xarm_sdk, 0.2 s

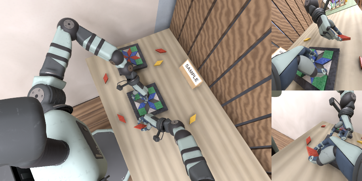R 338 -30 64, -59 7 -81, 11 99 0, 14, tips 13 21 104, 13 56 105, 6 38 52, -8 36 46. L 409 86 67, -31 -24 -92, -61 79 -1, 30, tips 13 -10 104, 12 -69 105, 5 -37 62, -8 -34 55. Base. Camera 234 -135 906, 21 31 -93, 83 -56 0
right.set_servo_cartesian([338.4, -29.8, 64.2, 179.8, -36.2, 173.8])
right.set_gripper_position(145)
right.move_thumb(12.6, 20.7, 104.3)
right.move_index(13.0, 55.8, 105.5)
right.move_middle(5.8, 38.3, 52.4)
right.move_ring(-8.2, 36.0, 46.3)
left.set_servo_cartesian([408.9, 86.1, 66.9, -179.6, -22.9, -142.8])
left.set_gripper_position(318)
left.move_thumb(12.8, -10.2, 104.2)
left.move_index(12.4, -69.4, 105.3)
left.move_middle(5.0, -36.6, 62.2)
left.move_ring(-8.3, -33.9, 55.4)
base.move(0.0, 0.0, 0.0)

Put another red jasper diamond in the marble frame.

right.set_servo_cartesian([366.1, 11.9, 68.4, 179.9, -36.2, 171.6])
right.set_gripper_position(0)
right.move_thumb(13.4, 32.8, 101.5)
right.move_index(14.5, 44.0, 102.4)
right.move_middle(5.8, 38.3, 52.3)
right.move_ring(-8.2, 35.6, 46.7)
left.set_servo_cartesian([395.0, 134.8, 72.2, -178.8, -25.4, -135.2])
left.set_gripper_position(331)
left.move_thumb(12.8, -9.9, 104.2)
left.move_index(12.5, -69.6, 105.3)
left.move_middle(4.7, -36.6, 61.9)
left.move_ring(-8.2, -33.9, 55.4)
base.move(0.1, -0.1, 0.0)
